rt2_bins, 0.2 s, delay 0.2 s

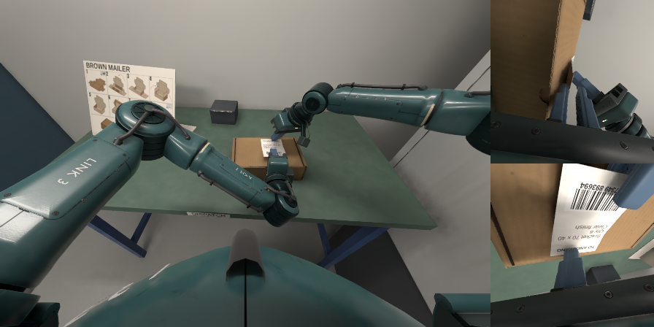R 591 -106 88, 37 37 -85, -41 89 20, 0. L 491 -87 94, 98 -6 -16, 16 -2 99, 13. Base. Head 0 46. Camera 110 0 446, 70 0 -72, 0 -100 0

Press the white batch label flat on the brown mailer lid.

0 128 128 128 128 128 128 255 112 129 128 128 128 128 225 128 128 128 128 128
